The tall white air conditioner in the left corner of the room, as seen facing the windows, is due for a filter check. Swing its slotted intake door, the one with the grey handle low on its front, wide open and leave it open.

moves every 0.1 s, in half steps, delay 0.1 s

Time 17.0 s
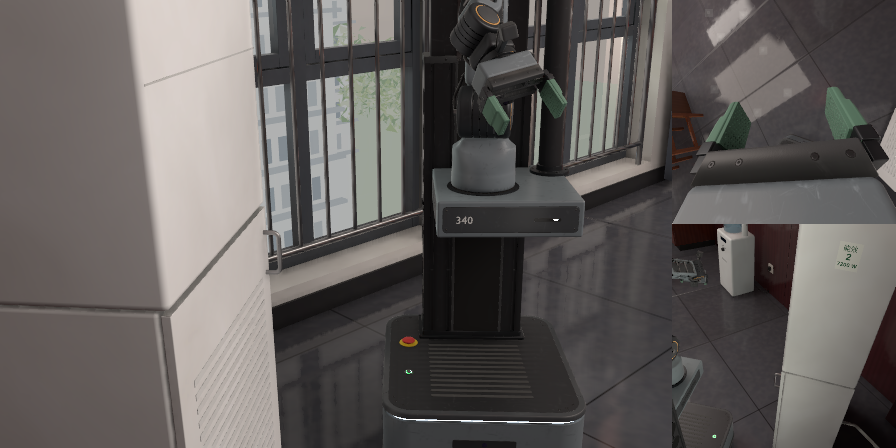C519 R576552535534565432406518470094e579488644

hold
R494504502500504500500
R485508504500508500500
R470516507501516502500
R454528510503526503500
R442534515504534505500
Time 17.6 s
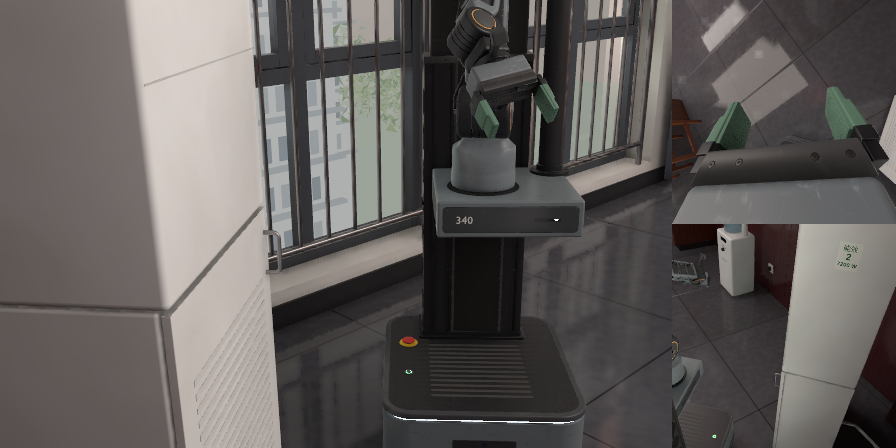C519 R571554536528566430404518478094e579489645

R436538517504536505493
R433540520504538505500
R433540520505538503496
R433540523505538503500
R433540523504538505495
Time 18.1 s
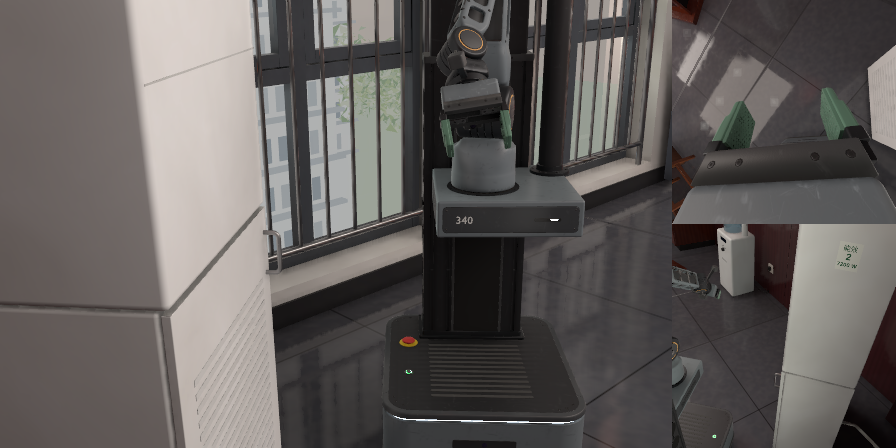C519 R554564541502569428402515512083e580489645

R434540524504538505500
R436540523504538505496
R435540526505538503500
R435540529503538503495
R438540532503538503500
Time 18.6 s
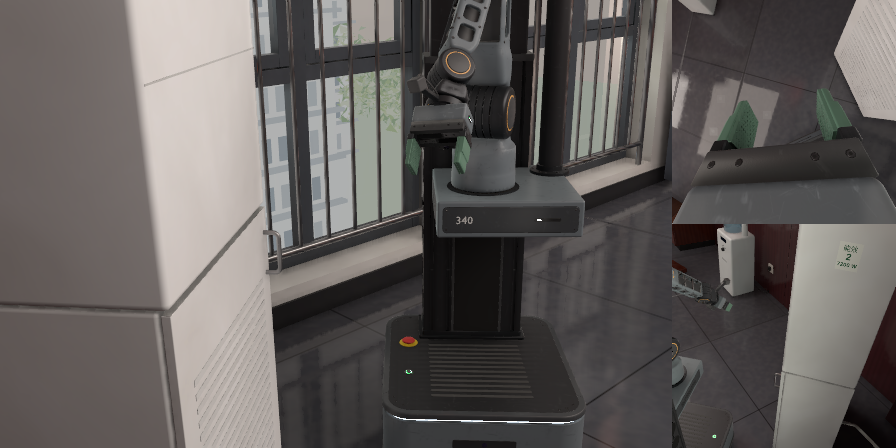C519 R537575547475571434411511545070e579488641

R441542532504538505495
R439542533504538505500
R440542535504538505496
R442540536503538503500
R443540538503538503495
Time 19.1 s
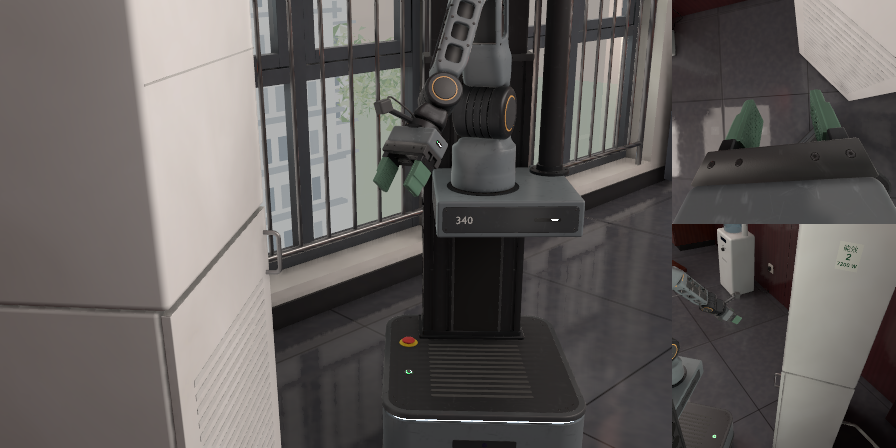C519 R522584555454572447430507571060e574488632

R444540539504538505500
R447540542504538505496
R448540544504538505500
R448540544504538505495
R449540545504538505500
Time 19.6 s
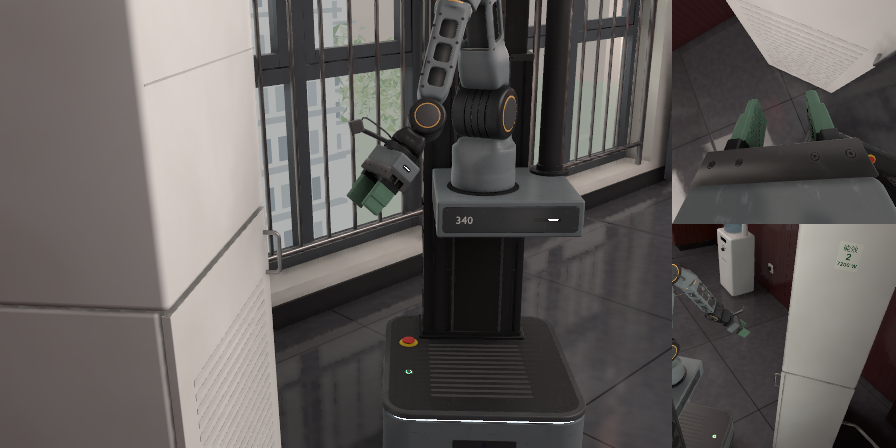C519 R508595566437571469458503591051e566490621

R451540547503538503495
R453540547501538504500
R453540547502538506497
R455542549502538506500
R455542549502538506500
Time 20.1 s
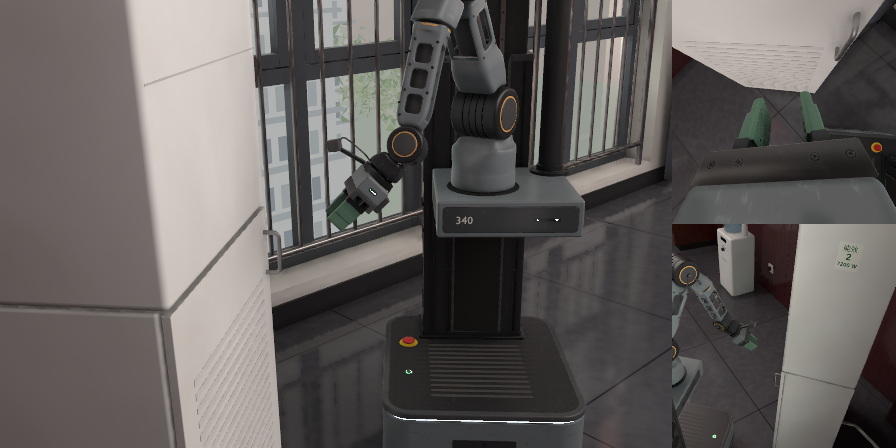C519 R493606579427568497495500600038e555496610

R455542549502538506500
R455542549502538506500
R456542550501538504500
R458542549501536504500
R459542545502536506500
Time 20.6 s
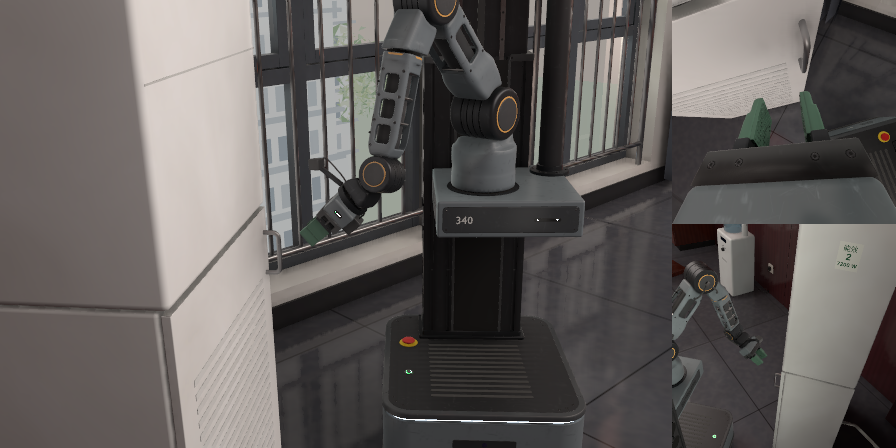C519 R481618592428565524530499595038e541506602

R462540542502534506500
R470530533500526506500
R481520521500516503500
R491510511501508502500
hold
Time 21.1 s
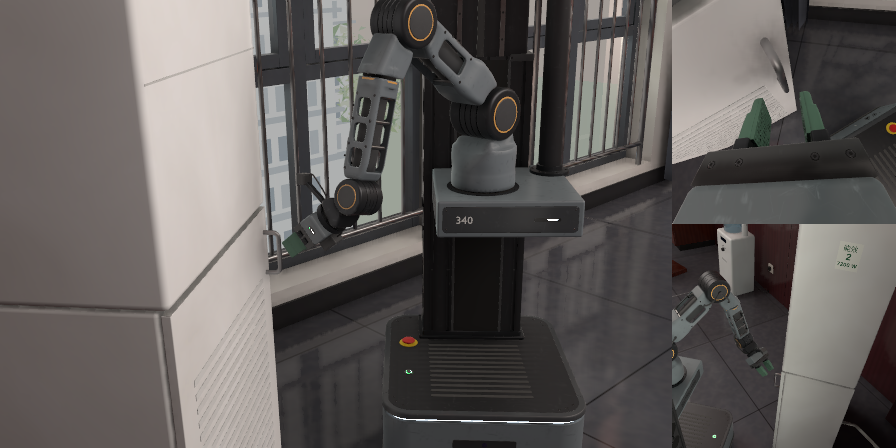C519 R473626601433562541552500586038e530516600

hold
R500502500500500500488
R488510505
R475520514
R460530521
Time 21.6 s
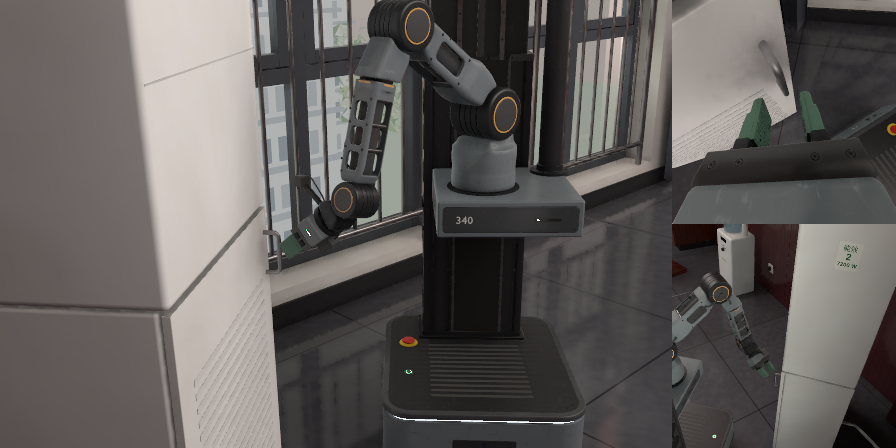C519 R471627602433562541552500585037e528518599

R455536525
R464530520
R479520512498500501474
R490510506
hold
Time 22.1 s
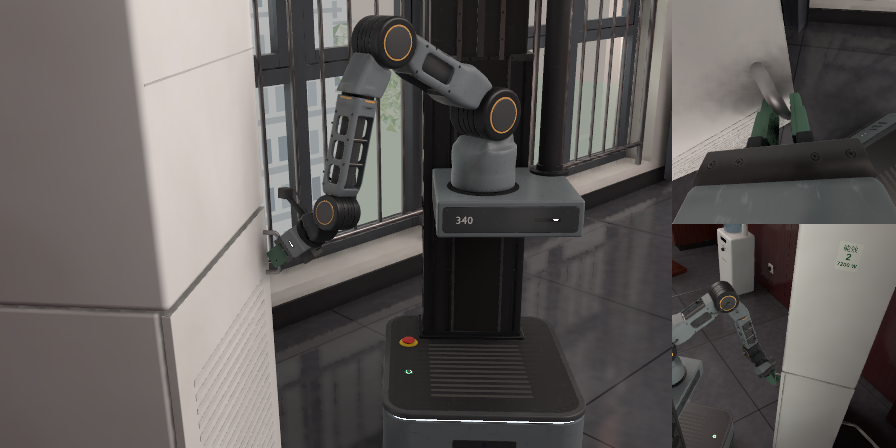C519 R462635607433561541552500585014e520525602

hold
R506500495502502499500
R522500492502504499500
R547500484500508500500
R572500476502514499500
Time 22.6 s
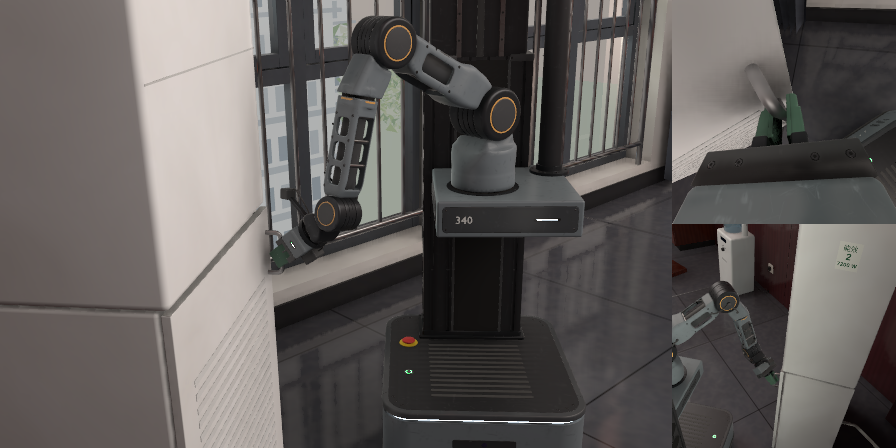C519 R465635606434561543555500584010e521525601

R588500468502518499500
R599500459502518499500
R602500450502516499500
R600500444502514499500
R597500439500514497500
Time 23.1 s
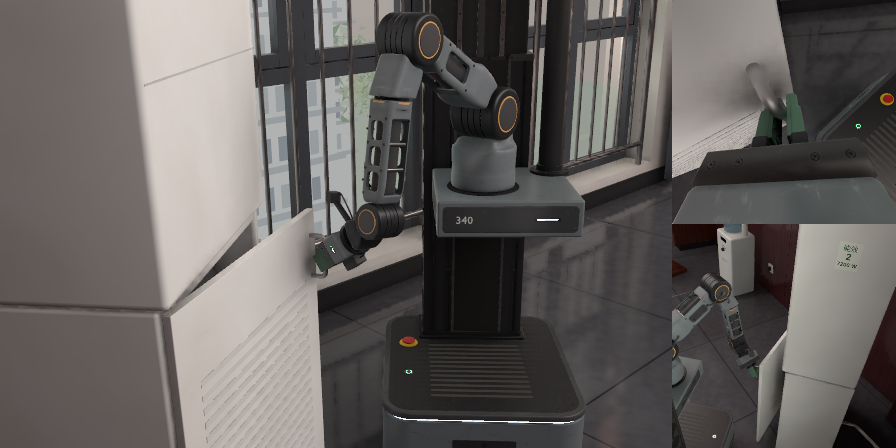C519 R490635598442561553568501573010e531524590

R596500434500512497500
R591500428500508497500
R589500425500504497500
R585500418500502497500
R581500416
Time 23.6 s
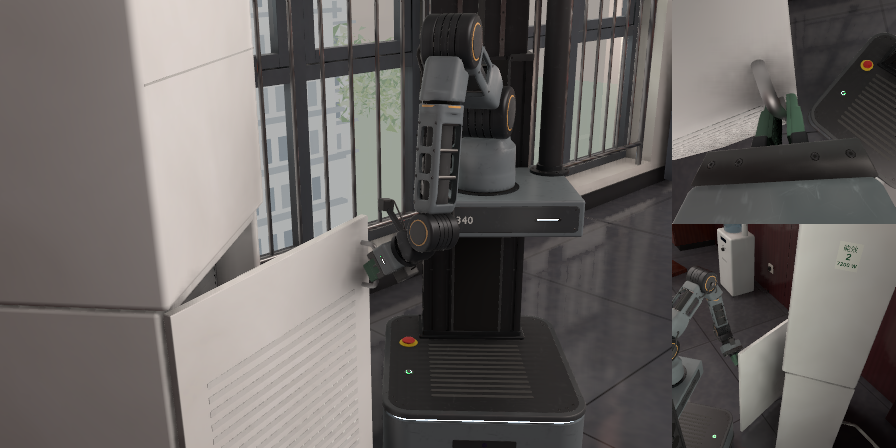C519 R515635582447561559575501567010e549524577

R577500411
R572500408500494497500
R568500403500490497500
R562500400499488496500
R558500398499486496500
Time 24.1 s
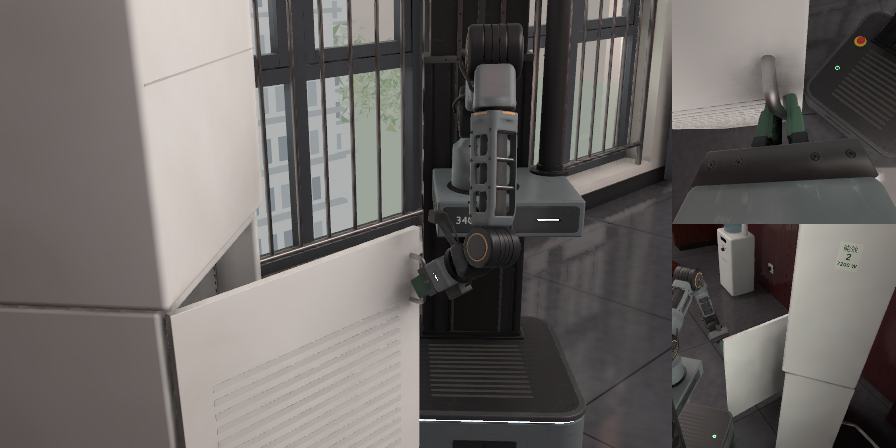C519 R536635561445560558573501568010e566529569

R551500396499484496500
R546500393500480497500
R542500391500476497500
R536500388499472496500
R529502389500470494500
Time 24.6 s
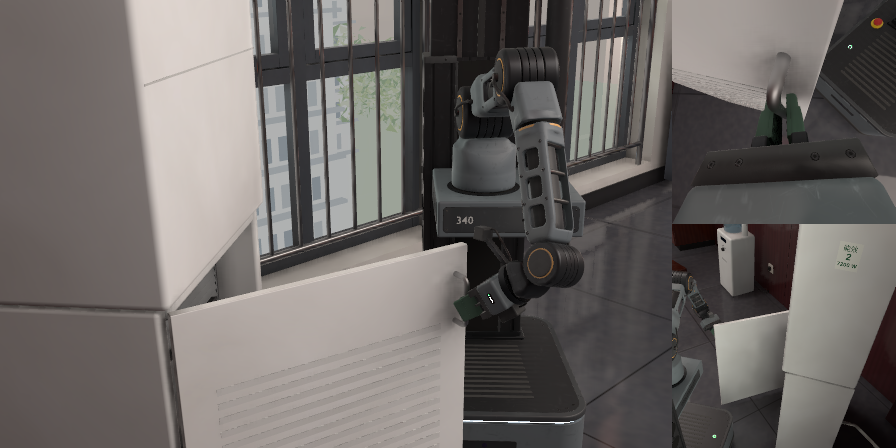C519 R550635537438560550564502577010e579539564

R523502388502468496500
R516502392502468496500
R511502407502470496500
R503502426503474497510
R499502449503480497505
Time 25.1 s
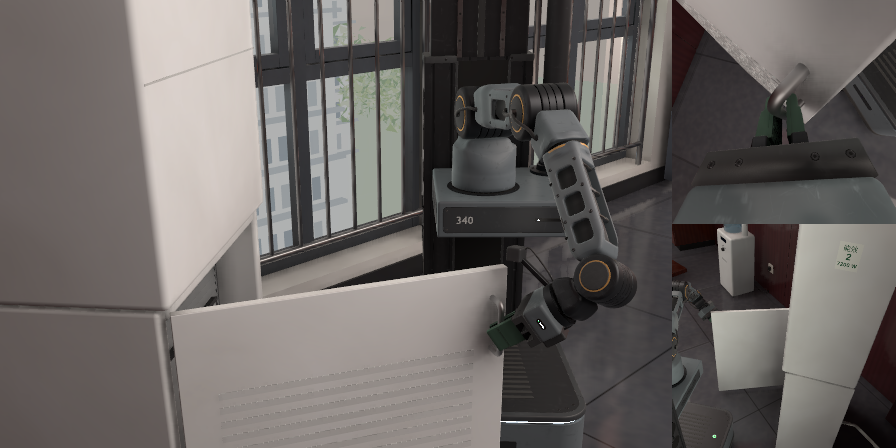C519 R559634508427561531540502591010e586554560

R496502467503488497513
R493502485
hold
hold
hold
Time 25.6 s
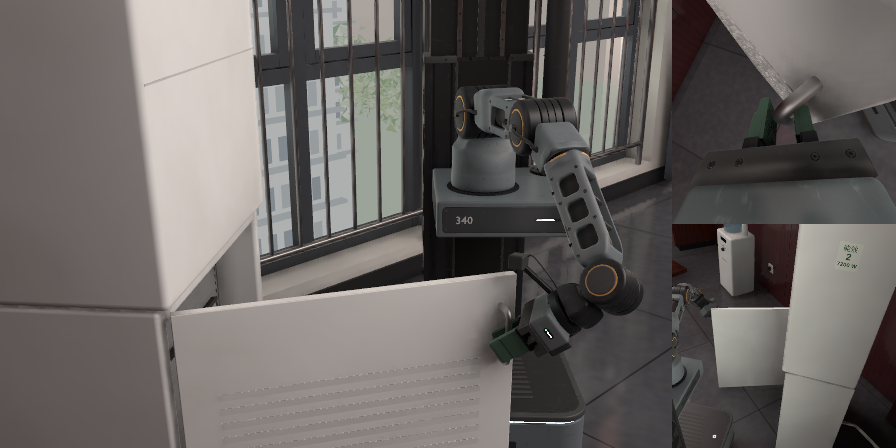C519 R558635502426561527534500594023e586560559

R517500496502496499500
R532500494500492500507
R547498500500484500500
R553496507500476500509
R549496521500468500500
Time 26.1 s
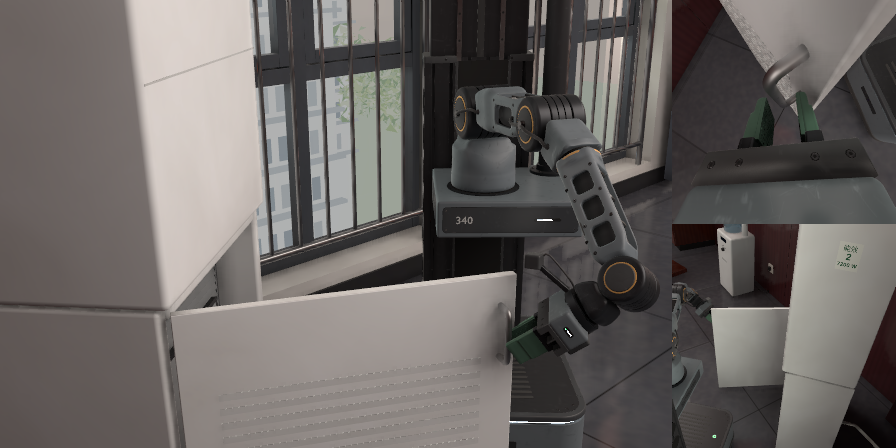C519 R566635502424561520526500597034e590559560

R535496536500464500515
R522492547499462498500
R514492554499462498529
R503494563502462499500
R490494572503462500527
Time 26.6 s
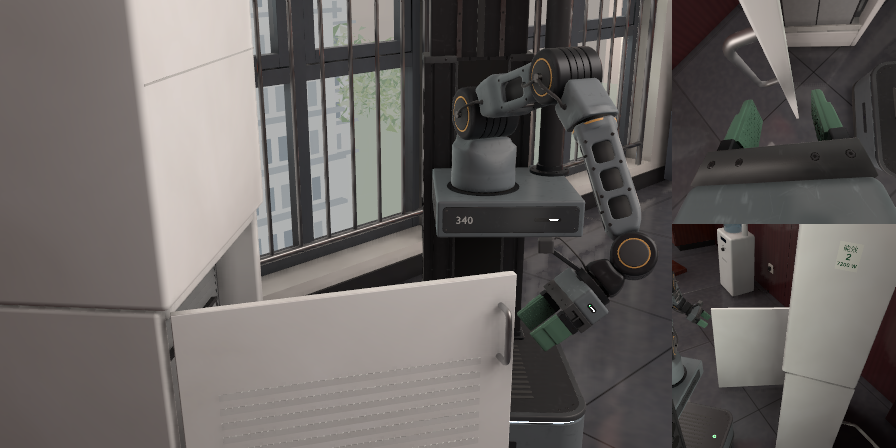C519 R573633511421561496495501600062e597539566

R474494574500462500500
R460494570500464500514
R443492556503464500500
R434492537503464500500
R427492510500466500500
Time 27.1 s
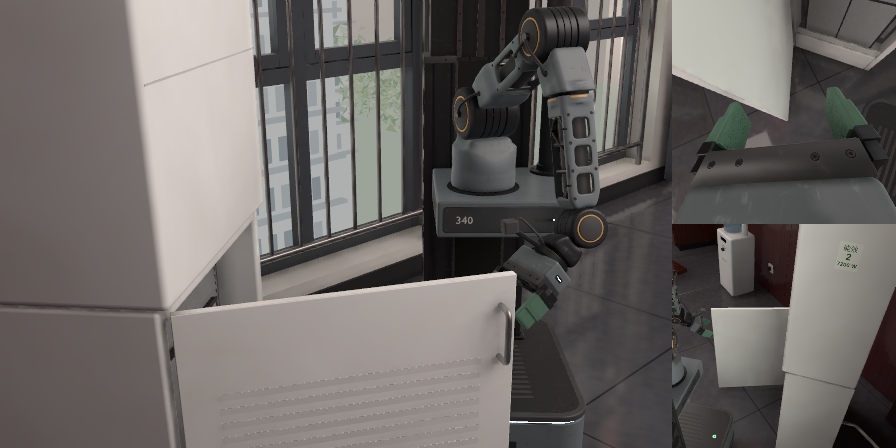C519 R563631530428562467458500591094e593523574

R425492482500468500500
R430492460500474500500
R438494445498478501500
R448494432498480501500
R455494422500482503500
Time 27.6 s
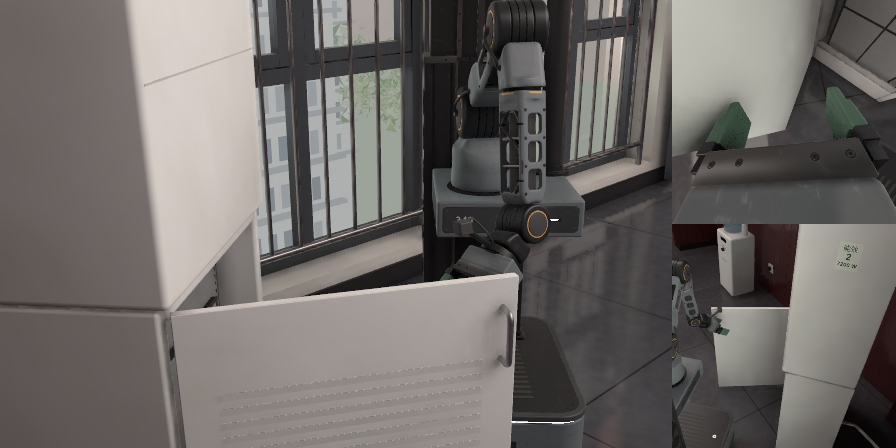C519 R545630522439561450437500578094e577519574

R463492410498486504500
R470494402497488503500
R473494397497490503500
R475494393497490503500
R474492391497492503500
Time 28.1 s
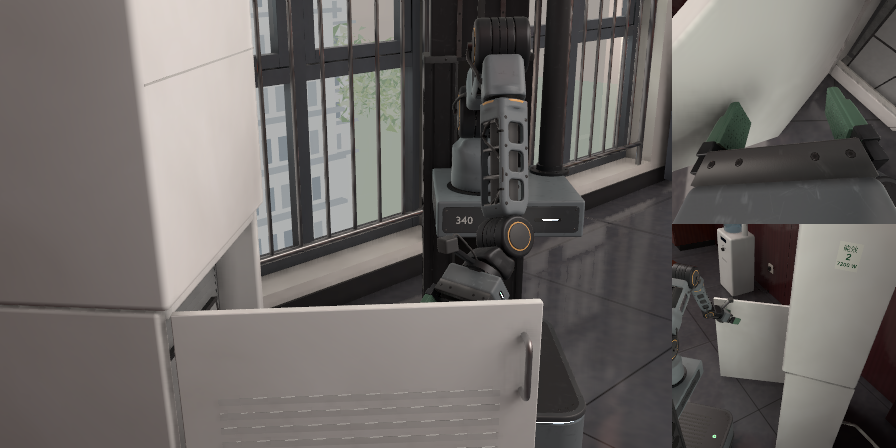C519 R536628496444559442428499569094e569526570

R473492394496492501500
R474492401496492501500
R475494411497494503500
R481494427498496501500
R486496444498496501500
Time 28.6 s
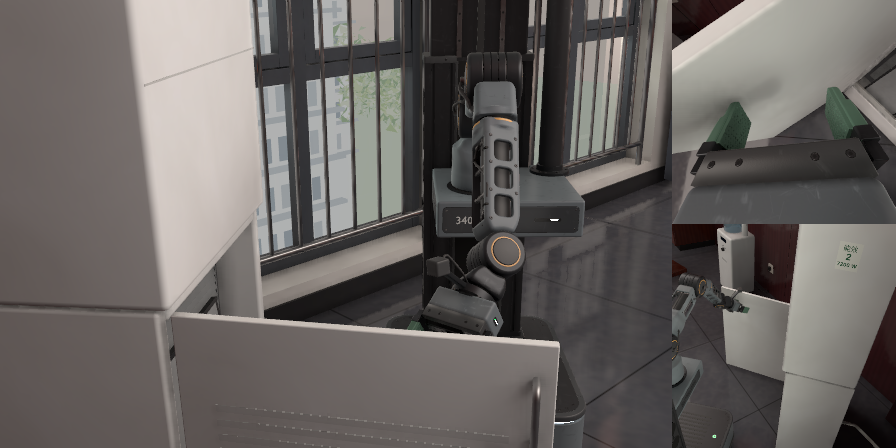C519 R530626473446557438424500565094e565540564

R490496461
R495498475
hold
R500500497
hold
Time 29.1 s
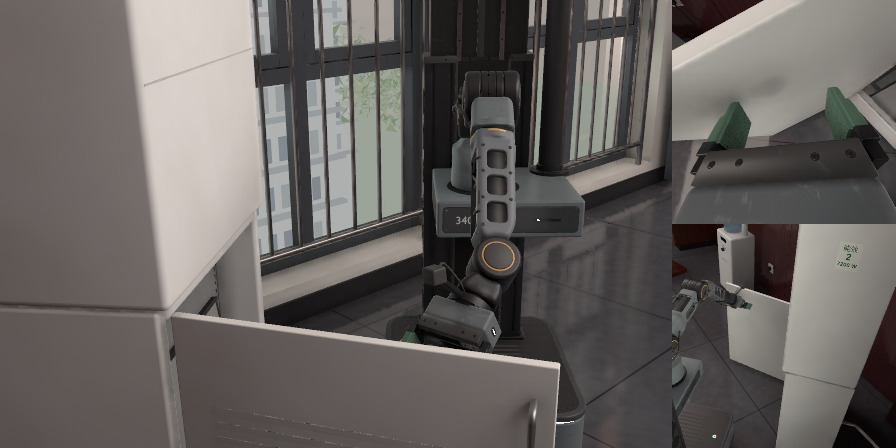C519 R527625463447556436423500564094e564548562

hold
R509490511
R521478524
R539458543
R553446560
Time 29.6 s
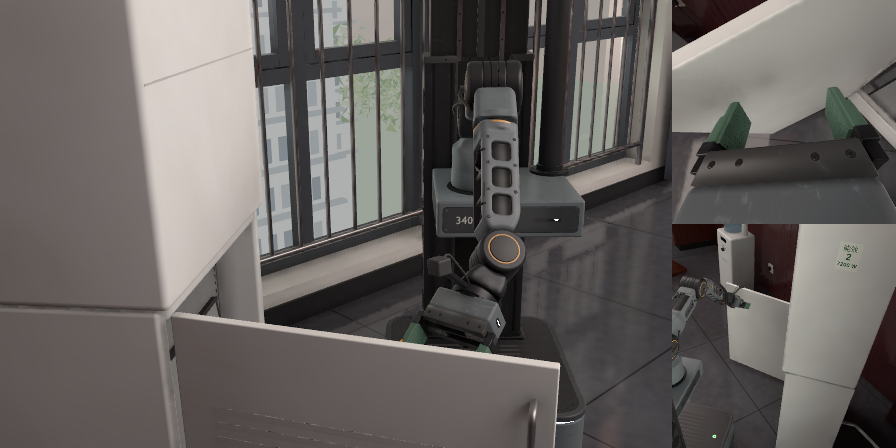C519 R530622467447556436423500564094e565544563

R558438569
R554442567500500500500
R542454553
R528470534
R514486517
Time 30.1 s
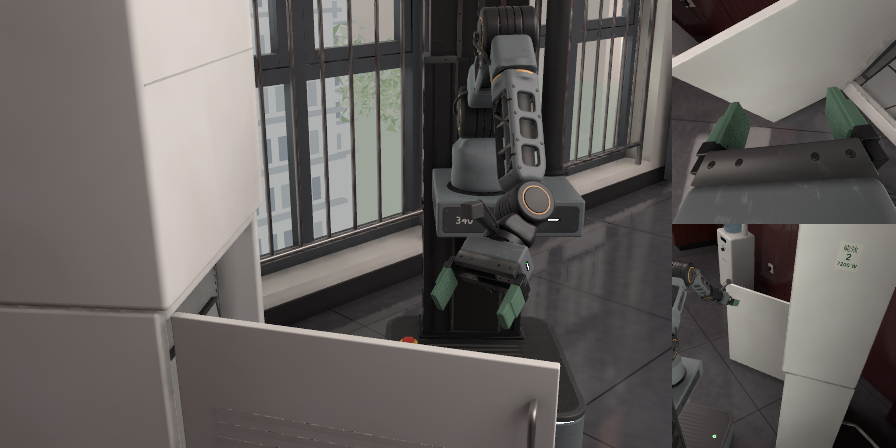C519 R543608483447556436423500563094e572522573

hold
hold
hold
hold
hold
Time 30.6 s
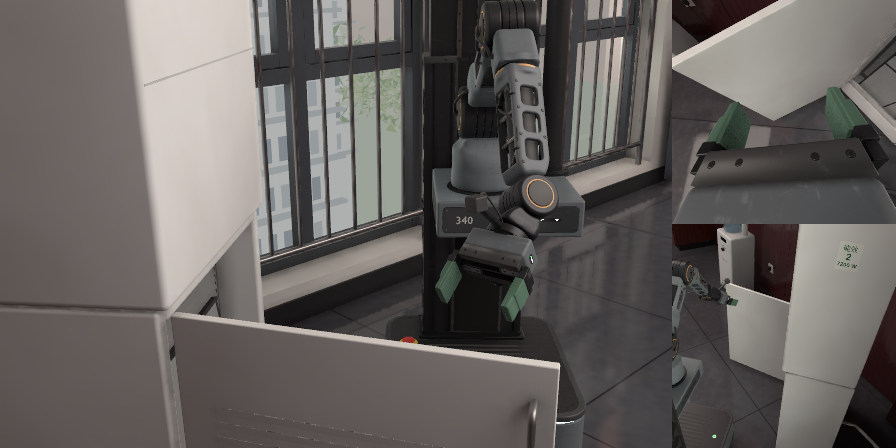C519 R544607484447556436423500563094e573520574

hold
hold
hold
hold
hold
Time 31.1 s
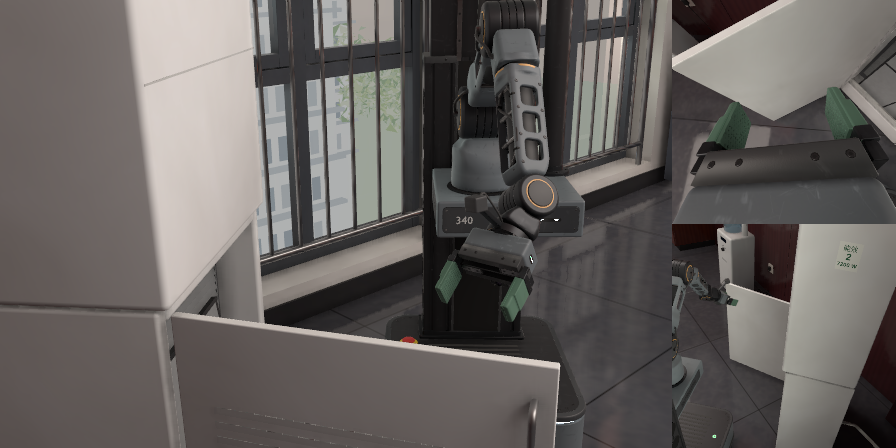C519 R544607484447556436423500563094e573520574

done
